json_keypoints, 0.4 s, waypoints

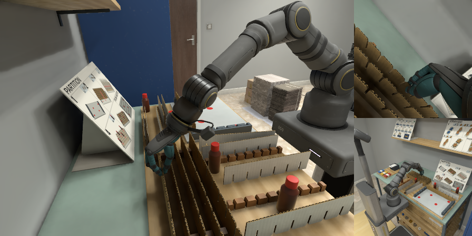R 643 127 70, 0 1 -100, 100 4 0, 0, tips 13 33 104, 18 44 105, 4 44 104. Base. Camera 662 514 402, -15 -89 -44, -98 19 -5
{"arm": {"points": [643.5, 125.5, 189.9, 633.3, 126.2, 69.9, 653.3, 127.1, 69.9], "thumb": [13.3, 33.1, 104.4], "index": [18.4, 43.9, 104.6], "middle": [4.3, 43.8, 103.9]}, "base": [0.0, 0.0, 0.000]}

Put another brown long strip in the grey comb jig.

{"arm": {"points": [639.9, 116.0, 282.7, 629.9, 118.0, 162.7, 649.9, 118.5, 162.7], "thumb": [13.4, 46.5, 99.0], "index": [17.3, 36.0, 101.1], "middle": [4.2, 39.5, 101.6]}, "base": [0.1, 0.1, 0.000]}
